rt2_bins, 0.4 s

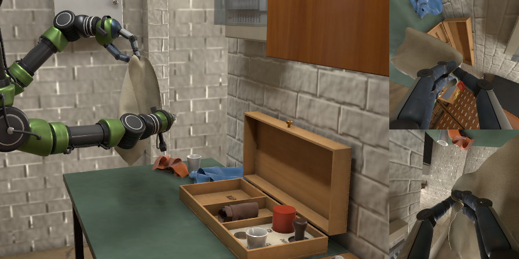R 568 85 255, 38 91 -18, -90 32 -29, 0, tips 0 -3 146, 12 5 147, -12 5 147. L 500 130 452, 62 -44 -64, 52 -37 77, 0, tips 0 4 145, 12 -4 147, -12 -1 147. Base. Camera 109 -1396 586, 35 91 -23, 93 -36 0

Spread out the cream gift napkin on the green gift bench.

0 127 117 129 112 116 125 254 128 128 128 128 128 128 128 128 128 130 128 122 168 110 109 255 128 128 128 128 128 128 128 128 128 128 128 128
